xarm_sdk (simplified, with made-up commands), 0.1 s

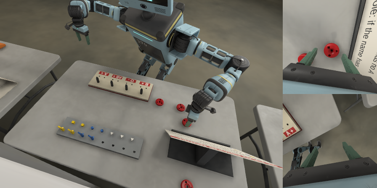R 400 -390 182, 0 0 -100, 16 -99 0, 80. L 362 541 46, 0 0 -100, 97 24 0, 80. Base. Camera 881 545 788, -50 -36 -79, -64 76 6
right.set_servo_cartesian([399.9, -390.4, 181.8, 179.9, 0.2, 9.1])
right.set_gripper_position(618)
left.set_servo_cartesian([361.8, 541.1, 46.1, -179.8, -0.3, 104.0])
left.set_gripper_position(616)
base.move(0.0, 0.0, 0.0)

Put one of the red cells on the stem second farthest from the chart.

right.set_servo_cartesian([400.0, -390.7, 181.5, 179.9, 0.2, 9.1])
left.set_servo_cartesian([362.2, 545.5, 39.1, -180.0, -0.5, 104.0])
